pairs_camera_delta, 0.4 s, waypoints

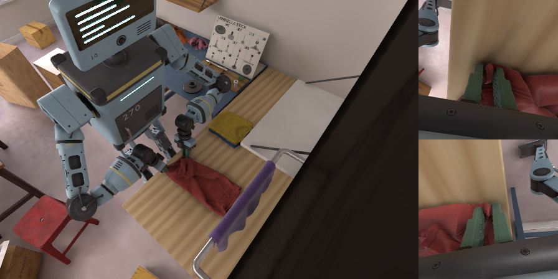R -232 154 1203, 30 45 84, -76 -43 49, 14. L -128 84 1248, -3 79 61, 80 39 -46, 16. Base. Camera 1854, -4 -58 -81

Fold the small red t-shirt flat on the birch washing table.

R: position x=+2 y=+3 z=+0 rotation rx=-0.2 ry=+0.1 rz=+0.1 grip=-7 | L: position x=+4 y=+3 z=+0 rotation rx=-0.1 ry=+0.2 rz=-0.4 grip=-11 | base forward=+0 left=+0 turn_left=+0.0
